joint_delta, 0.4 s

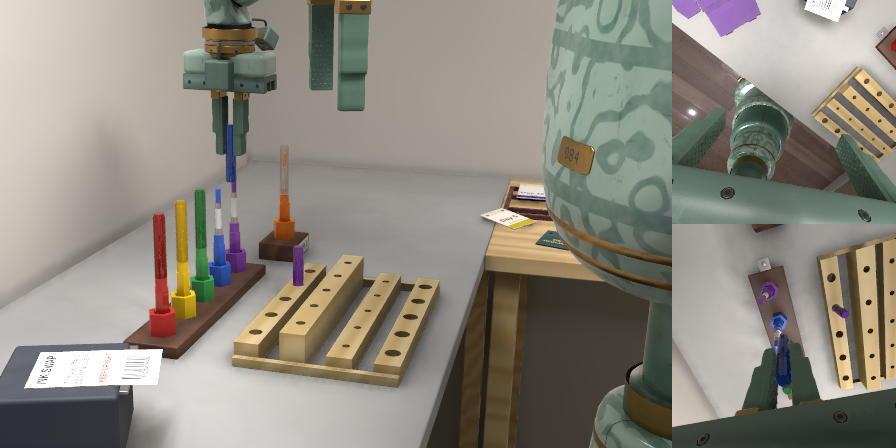R joints 82 -12 104 95 76 89 -173, 392 -477 1004, 0 0 -100, -88 47 0, 13. L joints 85 6 -84 102 124 -119 136, 347 -42 1139, 0 0 -100, 0 -100 0, 110. Torso joints 474. Base. Camera 506 709 1238, -20 -94 -28, -98 21 2

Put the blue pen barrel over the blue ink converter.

R732619793481349160503496 L498500501500500498501500 B500500500
